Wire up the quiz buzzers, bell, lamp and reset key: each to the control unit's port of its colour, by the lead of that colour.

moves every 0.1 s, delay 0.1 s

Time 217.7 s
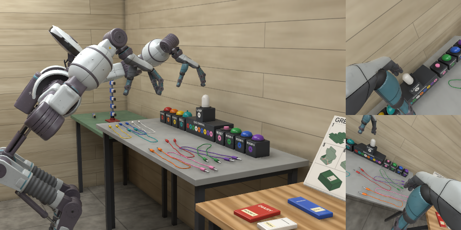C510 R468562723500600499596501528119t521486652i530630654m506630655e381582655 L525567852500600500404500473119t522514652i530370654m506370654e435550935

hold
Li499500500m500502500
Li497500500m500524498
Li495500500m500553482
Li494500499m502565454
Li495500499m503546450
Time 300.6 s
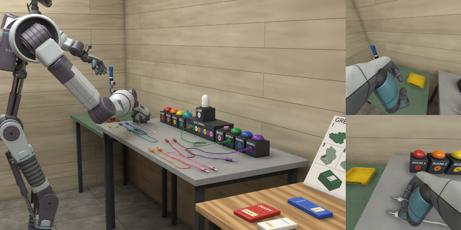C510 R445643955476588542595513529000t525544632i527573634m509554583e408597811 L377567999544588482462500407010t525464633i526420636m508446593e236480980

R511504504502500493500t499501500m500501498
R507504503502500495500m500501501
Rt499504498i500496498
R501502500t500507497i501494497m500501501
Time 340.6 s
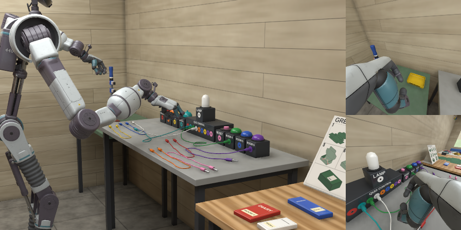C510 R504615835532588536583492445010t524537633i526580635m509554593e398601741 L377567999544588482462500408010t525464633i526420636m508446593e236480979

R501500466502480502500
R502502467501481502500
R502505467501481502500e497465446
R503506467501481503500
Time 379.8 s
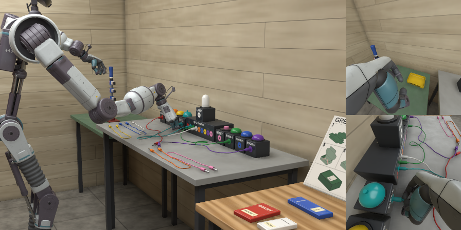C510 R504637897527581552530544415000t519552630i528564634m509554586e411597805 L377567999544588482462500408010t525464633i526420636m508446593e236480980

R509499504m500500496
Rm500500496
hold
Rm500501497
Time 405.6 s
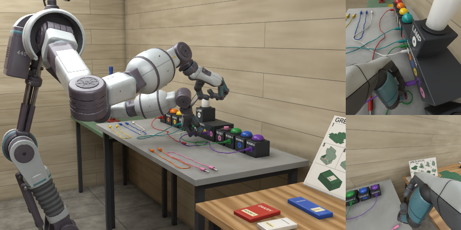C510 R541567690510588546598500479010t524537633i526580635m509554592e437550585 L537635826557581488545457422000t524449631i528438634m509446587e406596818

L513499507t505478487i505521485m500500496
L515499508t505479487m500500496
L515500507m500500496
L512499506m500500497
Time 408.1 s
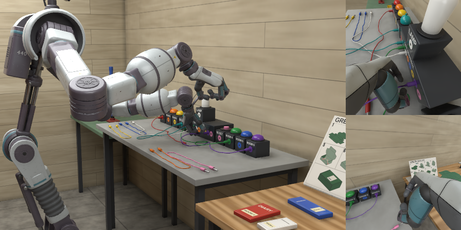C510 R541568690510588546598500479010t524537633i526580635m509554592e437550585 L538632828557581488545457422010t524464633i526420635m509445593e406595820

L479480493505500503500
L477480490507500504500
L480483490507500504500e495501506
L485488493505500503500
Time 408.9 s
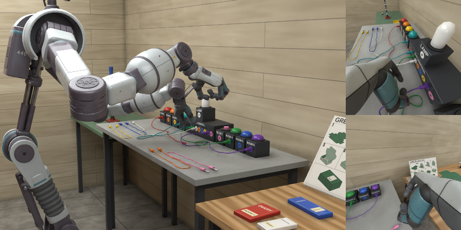C510 R541567690510588546598500479010t524537633i526580635m509554592e437550585 L526621824552585497547469418010t524464633i526420635m509445593e402597822

L498499499501504501500
L496499500502509501500
L494499501503514501500
L493499501503517501500
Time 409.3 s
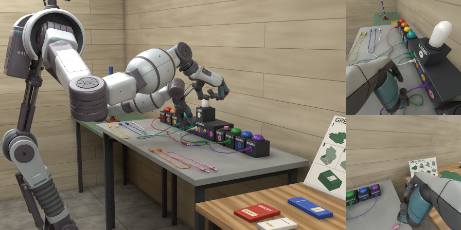C510 R541567690510588546598500479010t524537633i526580635m509554592e437550585 L525621824551586496543470415010t524464633i526420635m509445593e401597824

L492498501503518501500
L492499500504519501500e481497524
L492499500504519500500e480496526
L492498500504519500500
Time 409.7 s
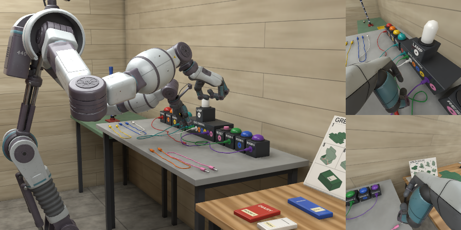C510 R541567690510588546598500479010t524537633i526580635m509554592e437550585 L522621823548587488520476405010t524464633i526420635m509445593e394597832

L491499501503519500500
L492498501503519499500
L492499501503519499500
L492499500503519499500e479493524
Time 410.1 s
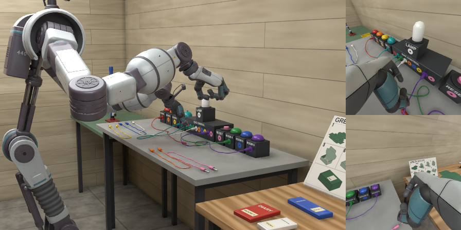C510 R541567690510588546598500479010t524537633i526580635m509554592e437550585 L518620823543588480490482402010t524464633i526420635m509445593e384595844

L492499500503519498500e479491525
L492498500503519498500
L491499500503519498500
L492498501503520498500
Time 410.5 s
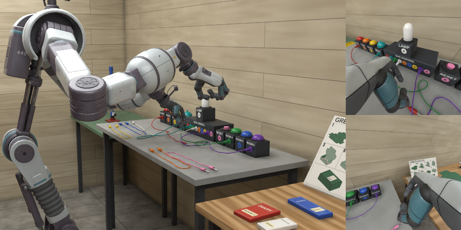C510 R541567690510588546598500479010t524537633i526580635m509554592e437550585 L515620823539588474467487407010t524464633i526420635m509445593e377592851

L492499501503520497500
L492499501502519497500
L492499500502519497500e481486521
L492498500502519497500e483484521
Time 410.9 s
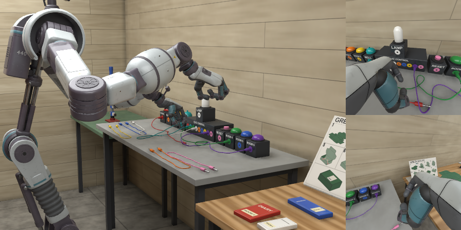C510 R541567690510588546598500479010t524537633i526580635m509554592e437550585 L511620823534589468442493419010t524464633i526420635m509445593e369588859

L493498501502518497500e484485519
L493500501501517497500e485487517
L494499501501514497500
L496499501500510498500
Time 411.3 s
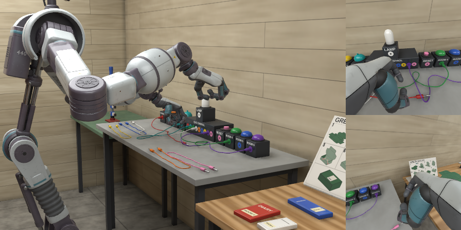C510 R541568690510588546598500479010t524537633i526580635m509554592e437550585 L508619822528589464423499437010t524464633i526420635m509445593e363582867

hold
L500500500499502500500
L500500500
hold
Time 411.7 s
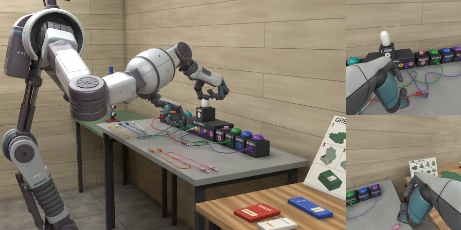C510 R541567690510588546598500479010t524537633i526580635m509554592e437550585 L506619822526588461417500444010t524464633i526420635m509445593e361580869

L501502499i500502500
L503510495499498501500t500496500i501503500
L506520490499496502500t500499499i501502499m500500499
L506533491499496502500t499500500i500501500m499500500
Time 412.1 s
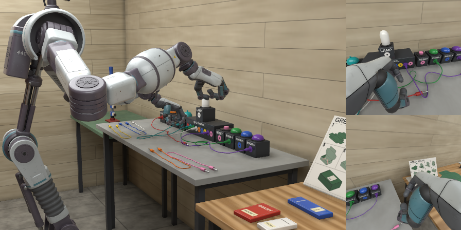C510 R541567690510588546598500478010t524537633i526580635m509554592e437550585 L507621821526588460418499443007t524462633i527422635m509445593e362582867

L504539494499497501500t500498500i500501500e502515486
L501537498t500498499i500503499m500500499e499511490
L500527500t500499500i500501500m500501500
L500520500
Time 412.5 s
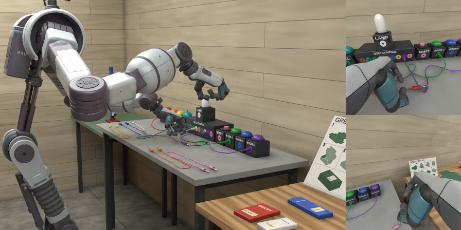C510 R541568690510588546598500478010t524537633i526580635m509554592e437550585 L509635819526588460420497440006t524461633i527424635m508445593e363587863

L500516498t500496499i500503499m500500498
L504509494t500499500i500499500m500499500
L507503490m500500501
L508501486
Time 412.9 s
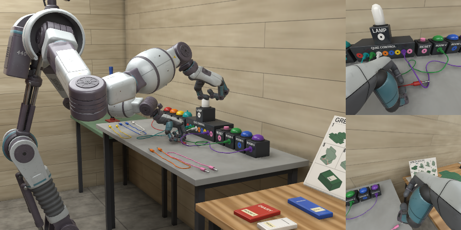C510 R541567690510588546598500479010t524537633i526580635m509554592e437550585 L509641818526588460420497440002t524458632i527426634m508446591e363589860

L508500486
L508500486
L508500487
L506504490
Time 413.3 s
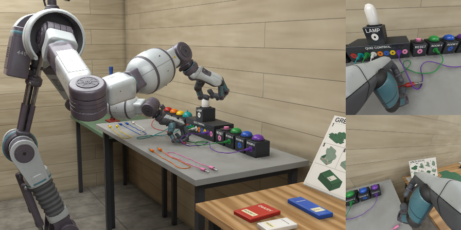C510 R541567690510588546598500478010t524537633i526580635m509554592e437550585 L513641812526588460420497440004t524459633i527424635m508446593e367591857

L504507493e506501496
L502506496e503500498
hold
Lt500501501
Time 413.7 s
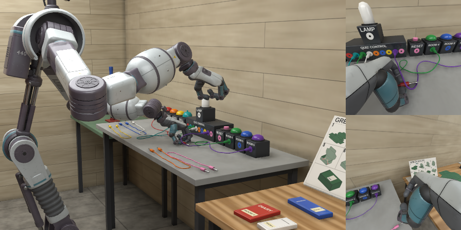C510 R541567690510588546598500479010t524537633i526580635m509554592e437550585 L515643809526588461420497440004t524459633i527424635m508446593e369592855

Lt500499501i500501501
Lt500496501i500504501
hold
Lt499496500i500505500
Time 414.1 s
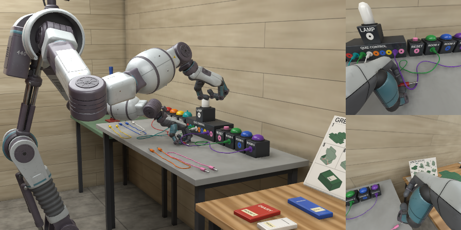C510 R541567690510588546598500479010t524537633i526580635m509554592e437550585 L515643809526588461420497440000t525456633i527426635m508446593e369592855

L499503500500500501500t500500499i500501499
Lt500497498i501504498m500500497
Lt501494496i502507496m500501496
Lt500493497m500500496
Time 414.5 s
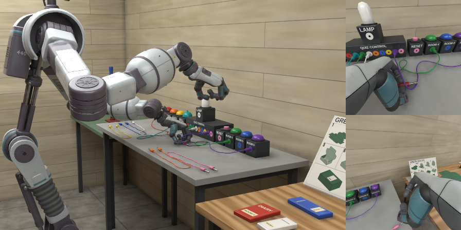C510 R541568690510588546598500478010t524537633i526580635m509554592e437550585 L515643809526588461420497440000t525456632i527427635m508446591e370592855

L499501501t501493497i501508497m500500496
L499498503m500500496
L497495505m500500496
L494494510t500494498i501506498m500500496
